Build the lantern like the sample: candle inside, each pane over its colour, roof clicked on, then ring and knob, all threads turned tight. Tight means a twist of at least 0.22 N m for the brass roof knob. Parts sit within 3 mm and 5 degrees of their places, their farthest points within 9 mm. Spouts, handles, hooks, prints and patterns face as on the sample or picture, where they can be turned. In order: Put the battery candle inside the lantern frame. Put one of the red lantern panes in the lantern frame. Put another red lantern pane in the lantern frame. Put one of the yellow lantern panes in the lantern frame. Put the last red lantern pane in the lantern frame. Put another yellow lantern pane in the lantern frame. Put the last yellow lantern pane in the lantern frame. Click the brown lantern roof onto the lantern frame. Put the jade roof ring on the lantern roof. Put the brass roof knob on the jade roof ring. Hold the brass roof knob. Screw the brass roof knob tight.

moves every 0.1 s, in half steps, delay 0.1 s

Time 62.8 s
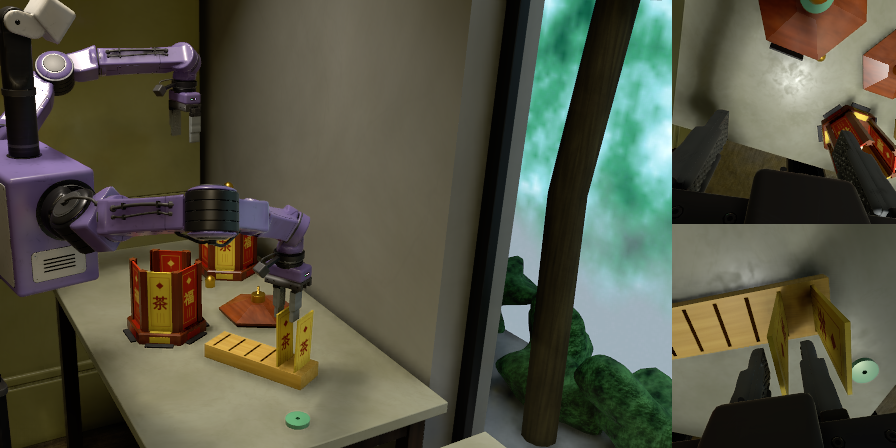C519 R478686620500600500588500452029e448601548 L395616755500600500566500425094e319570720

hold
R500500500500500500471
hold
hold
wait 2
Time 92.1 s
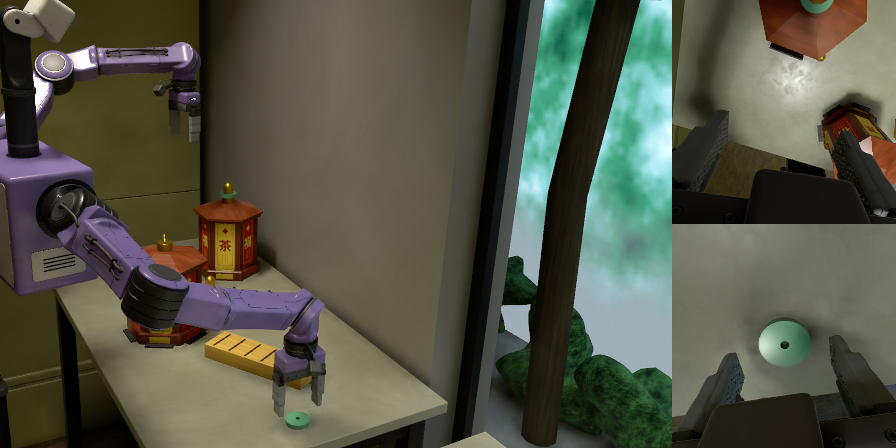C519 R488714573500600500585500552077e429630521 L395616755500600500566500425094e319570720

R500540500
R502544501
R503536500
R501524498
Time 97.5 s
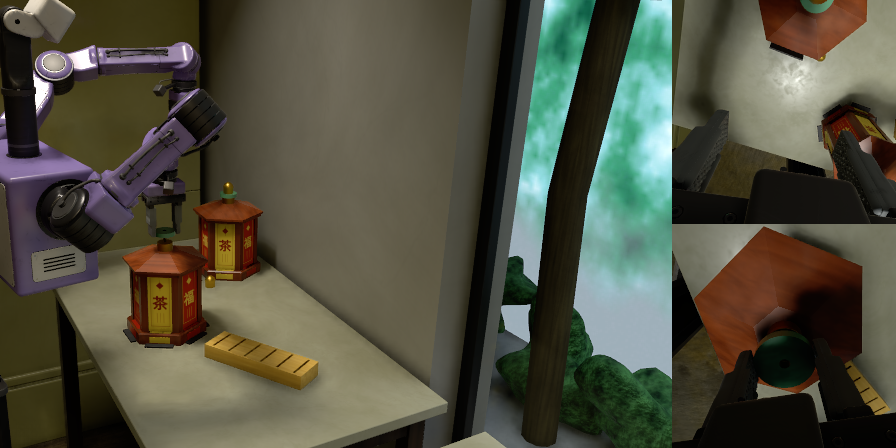C519 R399658669500600500585500552051e432570599 L395616755500600500566500425094e319570720

R500524500
R500514500
hold
hold
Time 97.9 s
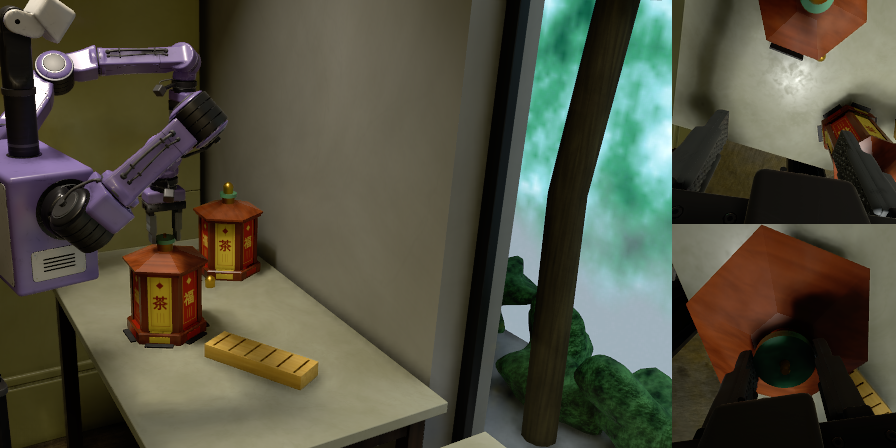C519 R399662669500600500585500552051e433572601 L395616755500600500566500425094e319570720

hold
R500500500500500500519
hold
hold
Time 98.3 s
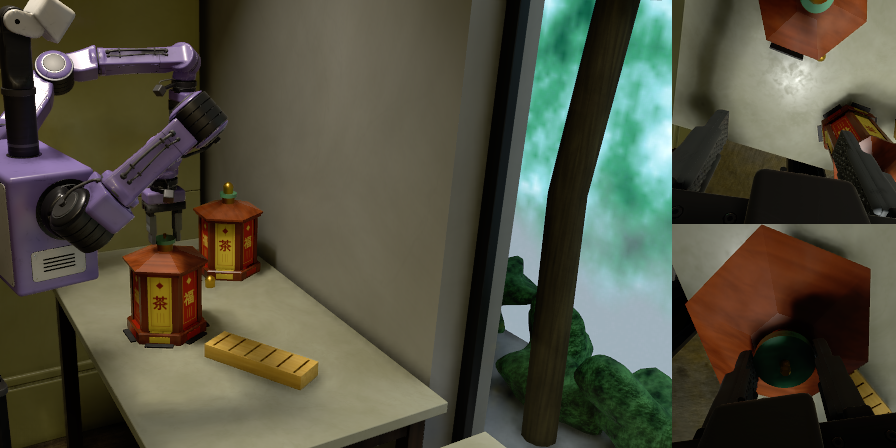C519 R399662669500600500585500552066e433572601 L395616755500600500566500425094e319570720

hold
R500490500 L503508497500498500500
R501474498 L510526490500492500500
R515456492e506492471 L522554482500484500500
R542442478e515492445 L536586472500476500500
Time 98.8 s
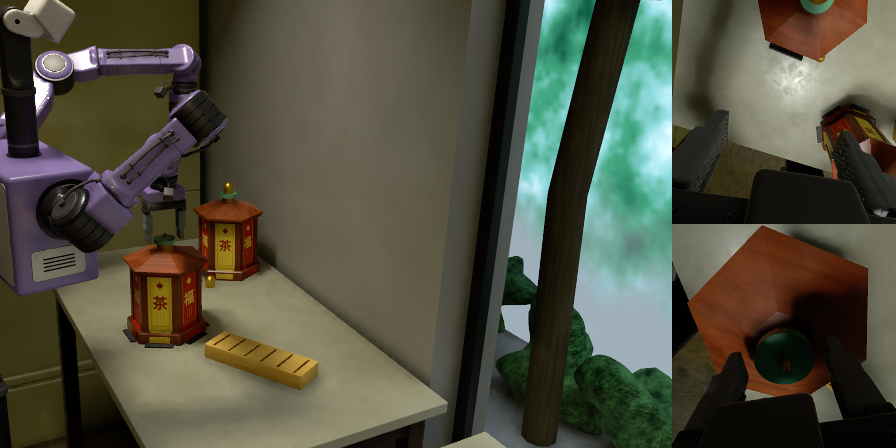C519 R399660669500600500585500552070e433571601 L396618755500600500567500426094e319570720

R574446460e528500422 L546610466500470500500
R600466445e537512408 L553624458500466500500
R615490437e541524404 L556628458500464500500
R617506434e539534405 L554630457500462500500
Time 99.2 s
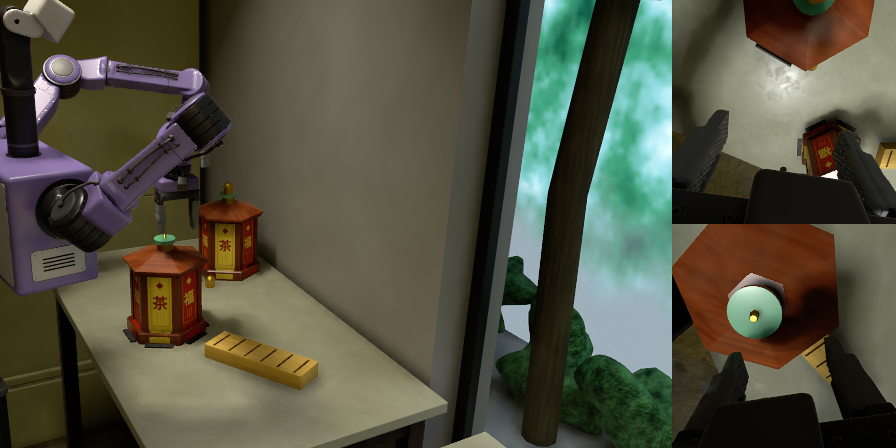C519 R410652664500600501585500552070e436571590 L403635749499600500579500438094e324572721

R620514433e536540410 L553630458500462500500
R617518434e531544412 L553630458501462498500
R620520433e526546415 L546632463501464498464
R620522433e521548421 L537634471501464498500
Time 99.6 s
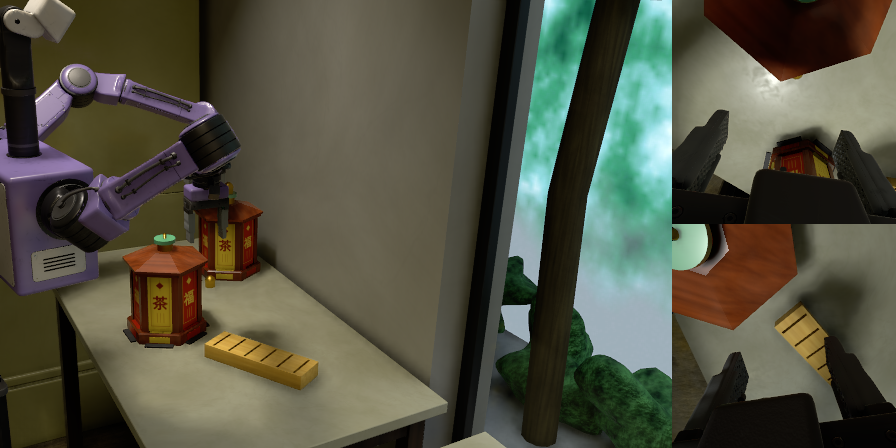C519 R427654655500600501585500552070e443577574 L411654743499600500589501454094e333578720

R620522433e516548425 L524634481500466500500
R619522435e512548432 L513634490498466499500
R605520442e508544444 L505632497500466497500
R584516452 L500630500501466498500
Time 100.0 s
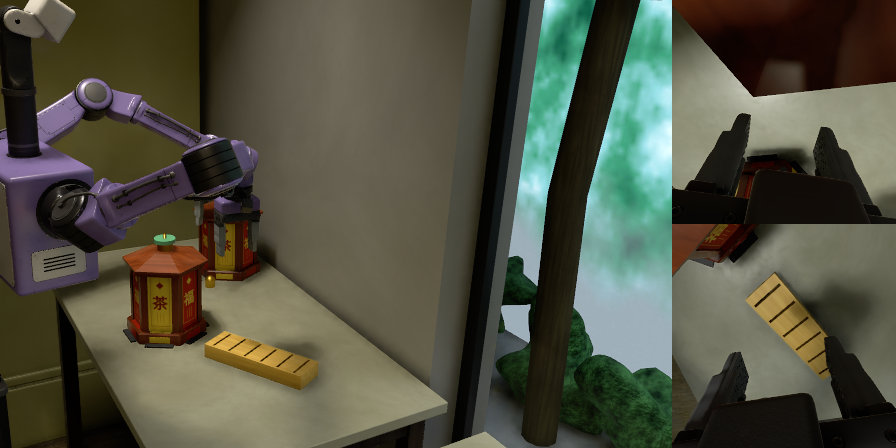C519 R449657643500600501585500552070e446584562 L416678739499600500597501474058e342586719

R558512468 L499628502501466498500
L499628502501468498500
R514502493498500499500 L499618502501470498500
R499500502500500500500 L499500502500500500500
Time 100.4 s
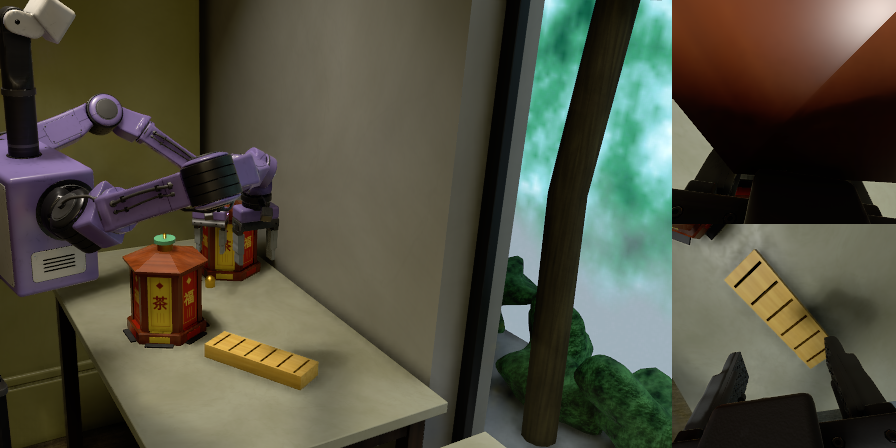C519 R458659638500600501585500552070e446589556 L416695739500600501600500490058e348595719

hold
hold
hold
hold
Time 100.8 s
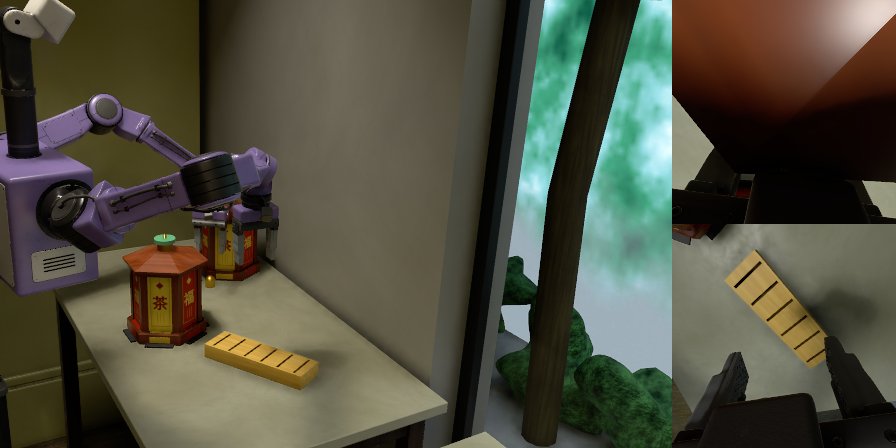C519 R458659638500600501585500552070e446589556 L416695739499600501600501490058e348595719

L502500491504498498494
L501498483511496499500
L500502474520494498500
L500508472525492498500
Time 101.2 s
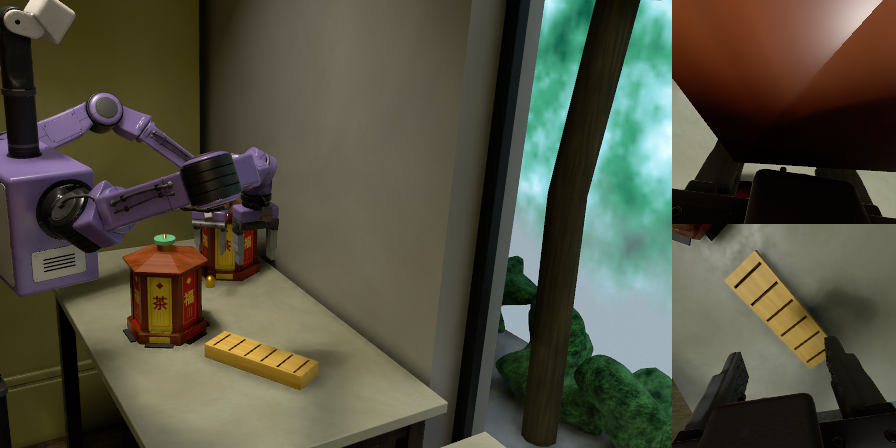C519 R458659638500600501585500552070e446589556 L416695738500600504600500492058e349594718

L499528479533492498500
L499548492535490498500
L497564503537490499500
L498568506537488499500
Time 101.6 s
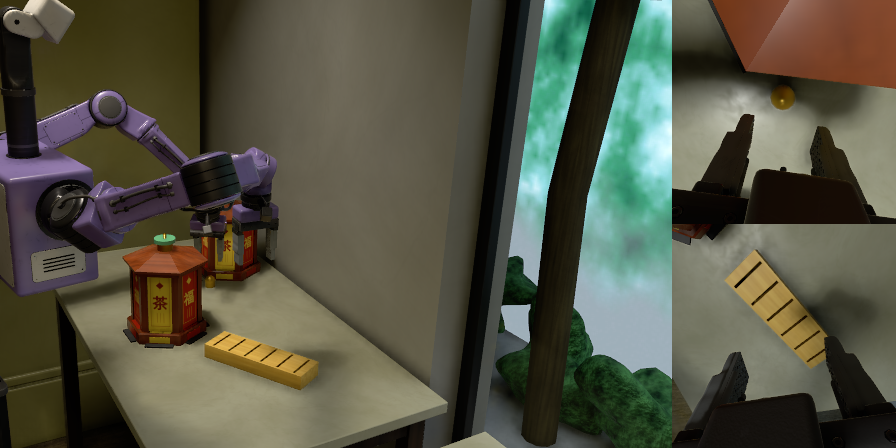C519 R458659638500600501585500552070e446589556 L416699735500598519600501496052e355590709

L498558506533490498500e551534436
L499546502527492499500e538532451
L500526500517496498500
hold
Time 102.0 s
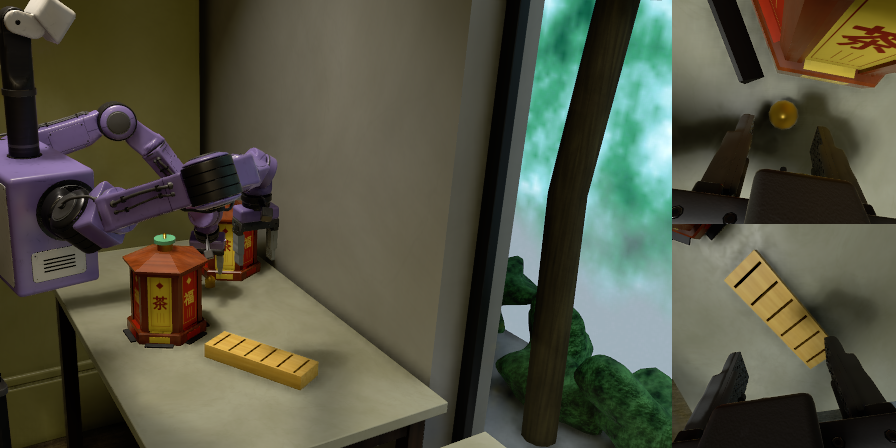C519 R458659638500600501585500552070e446589556 L416709736499593538600500502052e363595699

hold
hold
hold
L498516509e498514512
L497532519e499530523
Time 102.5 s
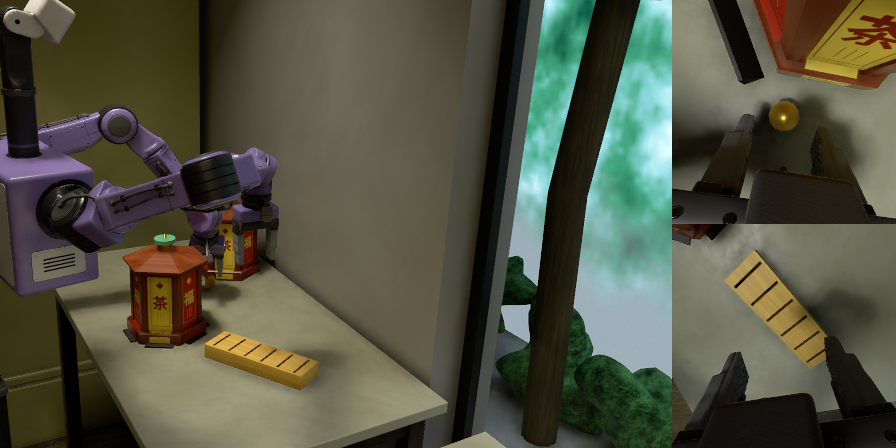C519 R458659638500600501585500552070e446589556 L416710736499592540600500503052e365596697

L497550526e500546528
L498554527e504552524
L498546522e504546517
L499530514e502530510
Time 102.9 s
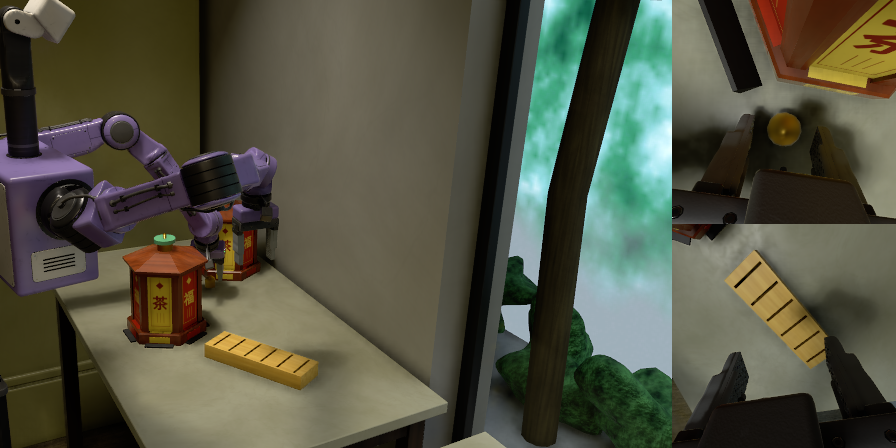C519 R458659638500600501585500552070e446589556 L415717739499592540600500503052e365602701

L501514506501500498500e503516503
Le502506501
L500502500
L500500500500500500474
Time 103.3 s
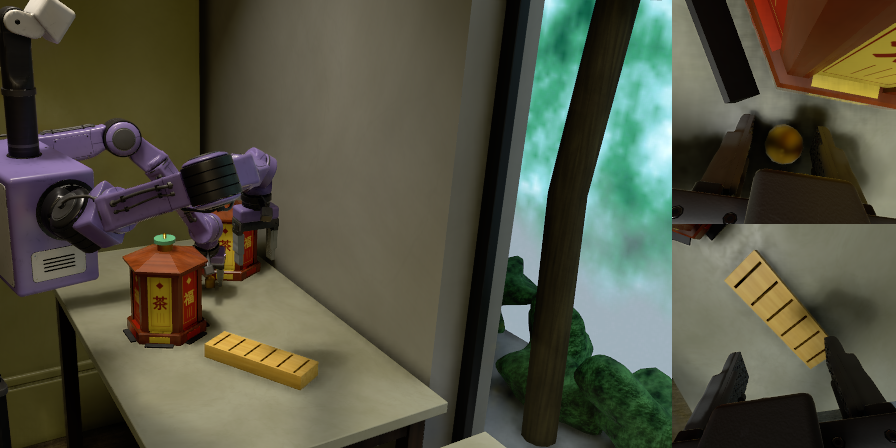C519 R458659638500600501585500552070e446589556 L415721741499592540600500503052e365606702

hold
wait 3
L500500500500500500495
hold
hold
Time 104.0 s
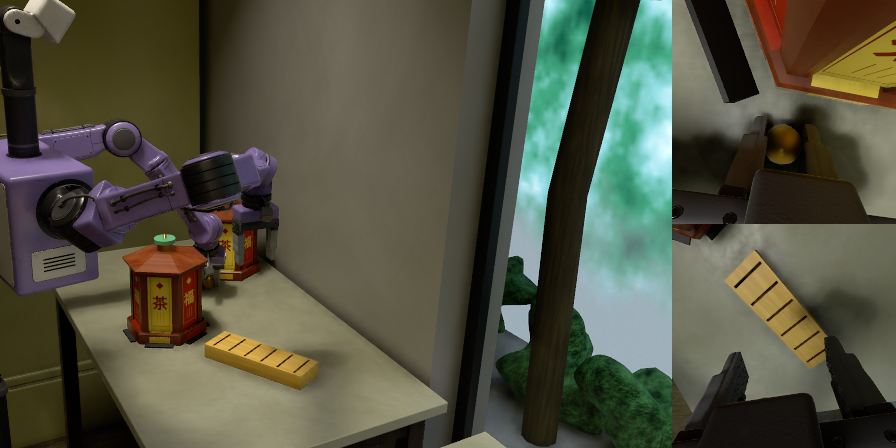C519 R458659638500600501585500552070e446589556 L415721741499592540600500503030e365606702

L500480497
L499454492
L501414483
L499384476500502500500
L499362476500504500500e463392488
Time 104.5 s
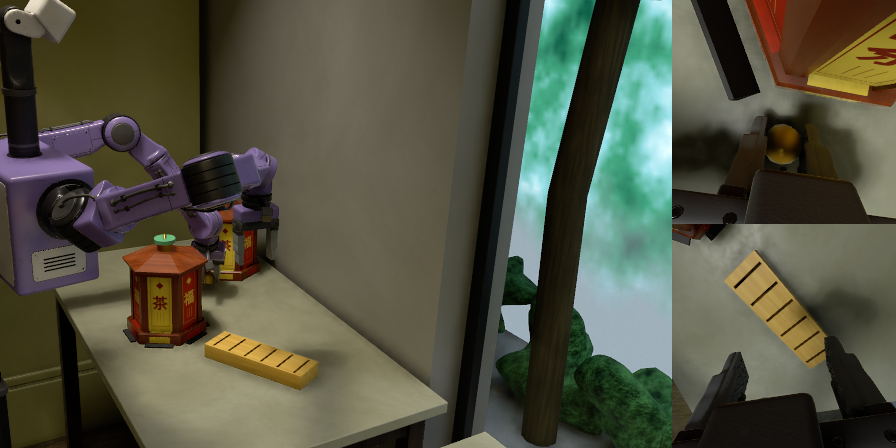C519 R458659638500600501585500552070e446589556 L416715740499592540600500503030e364601701

L498352480500508500500e451392493
L496352476499510502500e443396494
L494356466499510502500e439400486
L486370439499512502500e441404472
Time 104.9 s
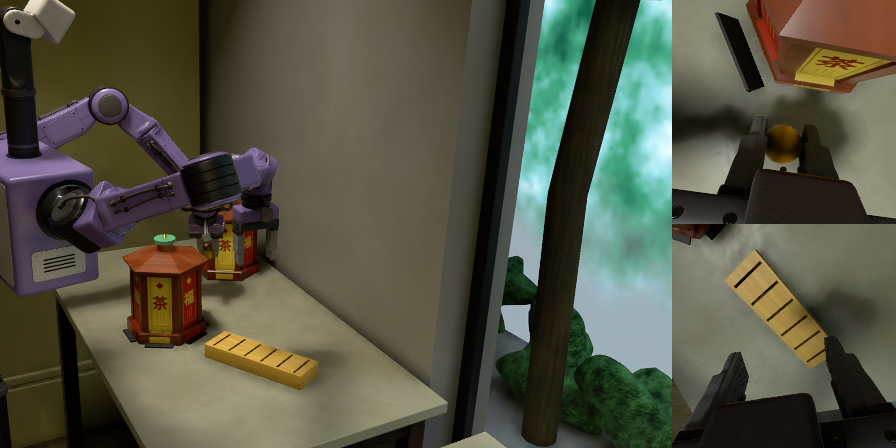C519 R458659638500600501585500552070e446589556 L416693736501591540600499499030e358583699

L477388411499512502500e443408456
L470406389499514502500e445416444
L466418375499514502500e446424437
L464426371499514502500e446434437
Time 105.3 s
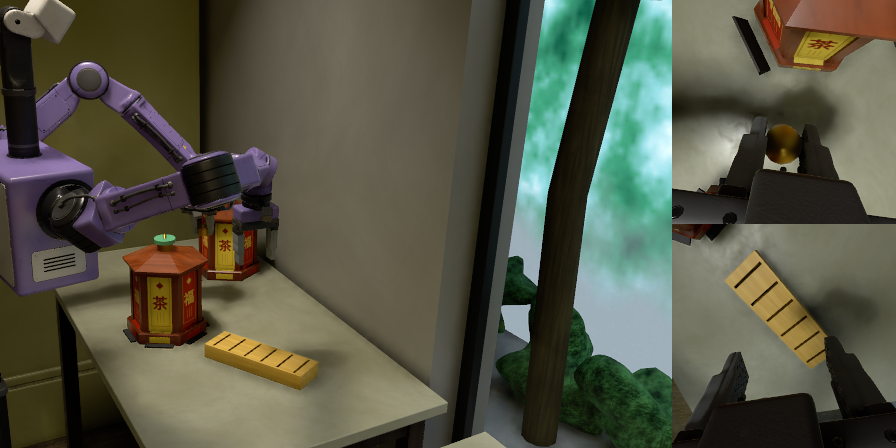C519 R458659638500600501585500552070e446589556 L413673725504592540600499492030e348568693

L465430370499514502500e444440438
L465430370499514502500e441448446
L463430368500512500500e440458466
L463430368500512500500e441466487
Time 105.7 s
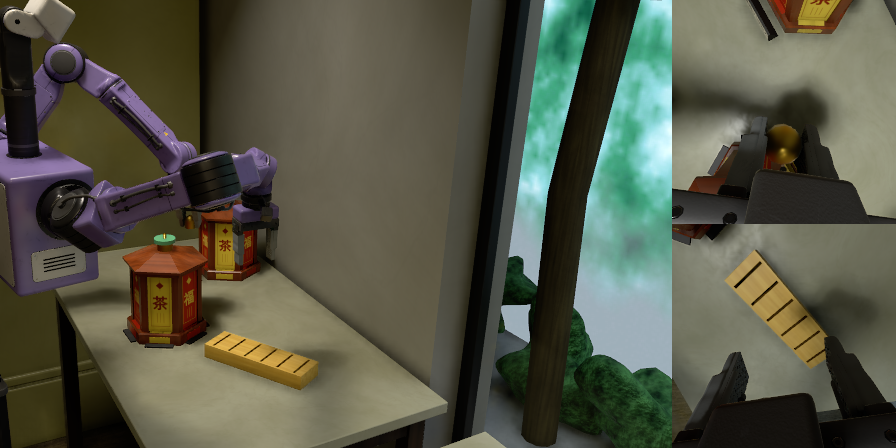C519 R458659638500600501585500552070e446589556 L408662704507592539599500484030e339557682

L463434368499514502500e450476510
L464444371499514502500e467488524
L467460377499514502500e483496520
L476494407e502502507
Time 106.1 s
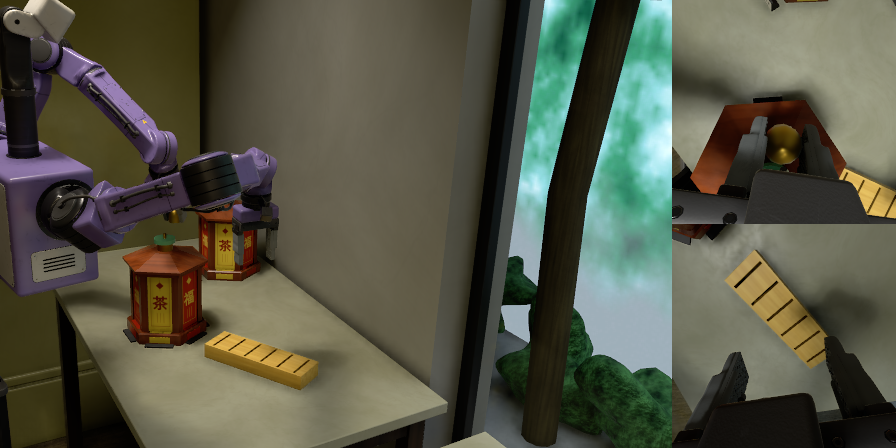C519 R458659638500600501585500552070e446589556 L402651683509592539597500477030e331553681

L485522443e517508496
L493530474500502500500
L498520490
hold
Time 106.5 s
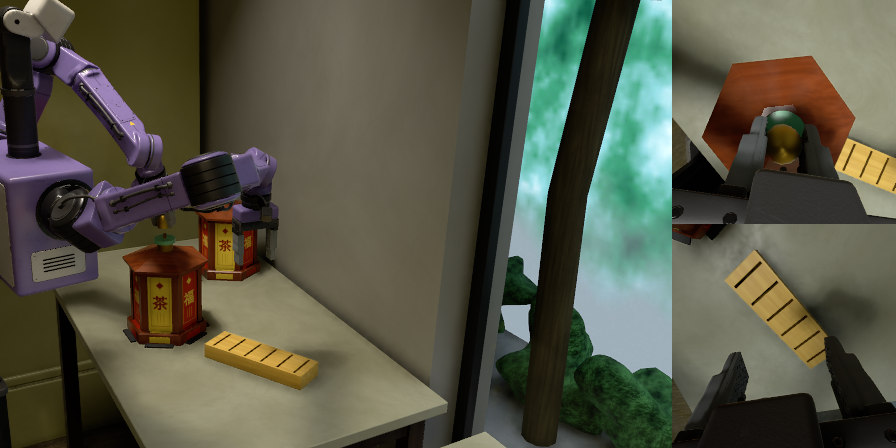C519 R458659638500600501585500552070e446589556 L399652671511592538596500473030e332553682

hold
hold
hold
L503504503
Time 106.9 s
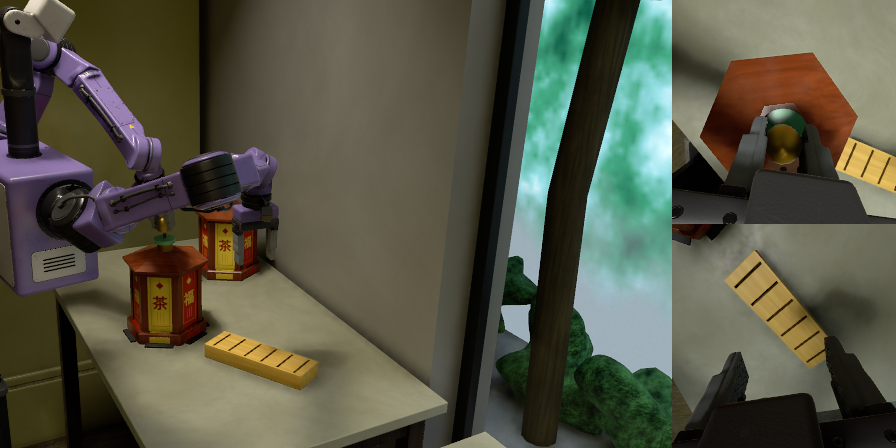C519 R458659638500600501585500552070e446589556 L399653671511592538596500473030e332553681

L505508504
L505512504
L503512503
L502512501
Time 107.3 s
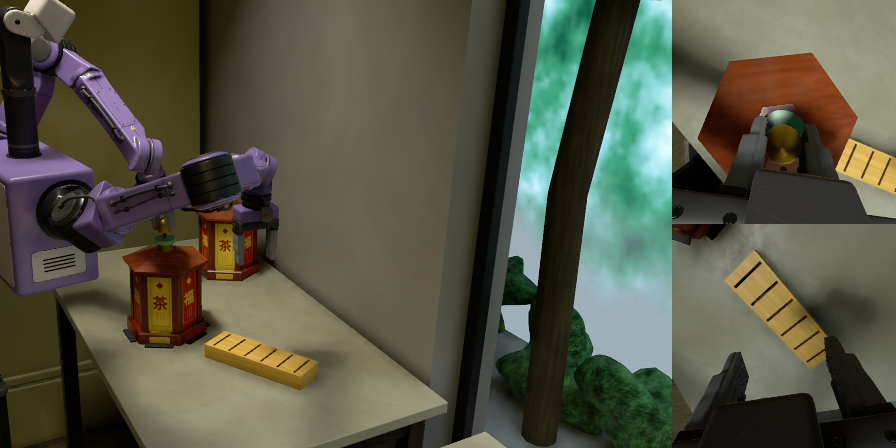C519 R458659638500600501585500552070e446589556 L399654671511592538596500473030e333554681

L500512500
L500514500
L500514500500502500500
L500512500500516500500
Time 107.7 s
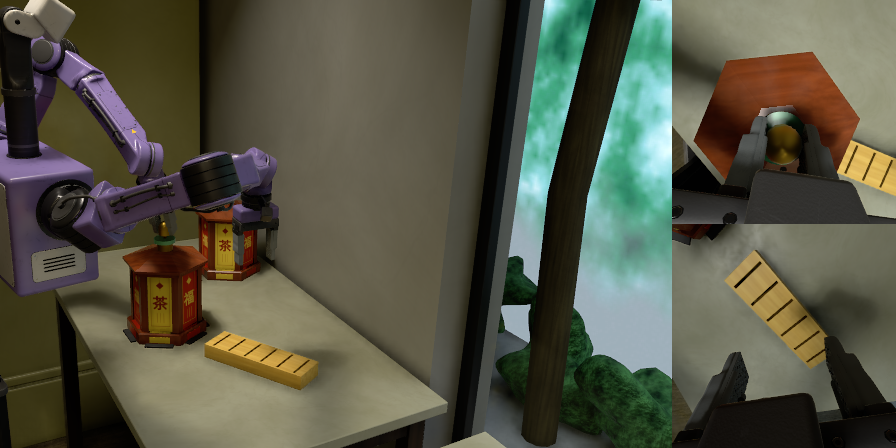C519 R458659638500600501585500552070e446589556 L400656671511592538596500473030e334554681

L500506500500532500500e494502529
L500506500500544500500
L501506498500550500500
L501506498499552502500
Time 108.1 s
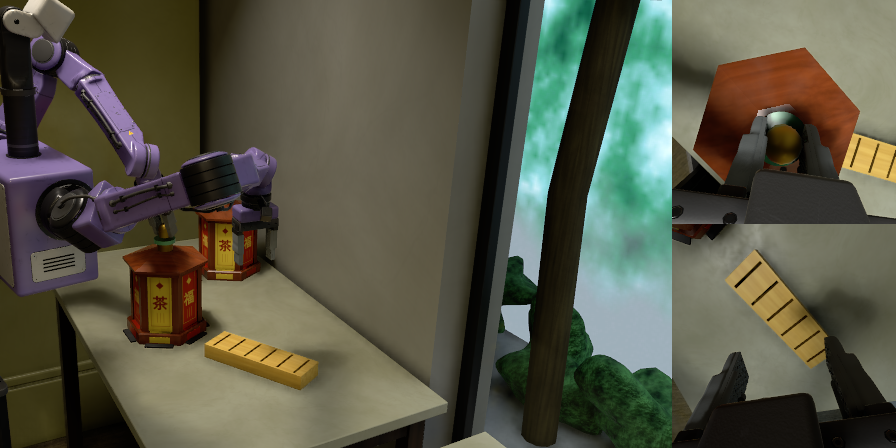C519 R458659638500600501585500552070e446589556 L400657671516592537592500461030e334555684

L501506498499552502500e484510554
L501506498499552502500
L501506498499550502500
L500506500499536502500
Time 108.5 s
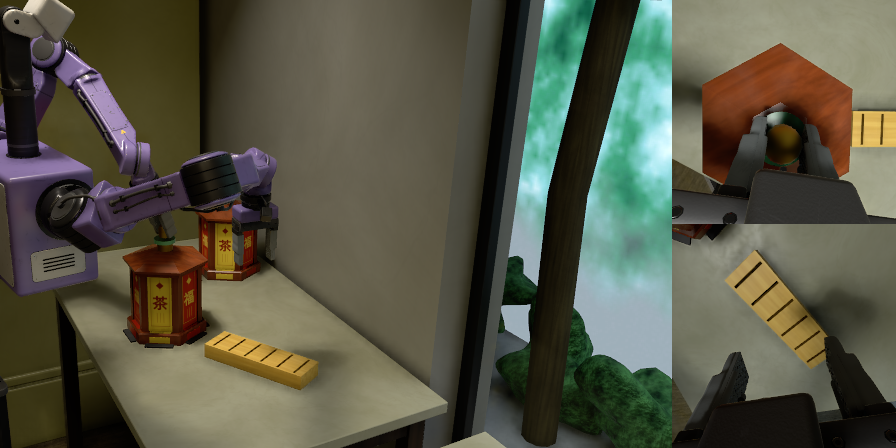C519 R458659638500600501585500552070e446589556 L400657671526591531577500436030e331555691

hold
L499506502500508500500
hold
hold
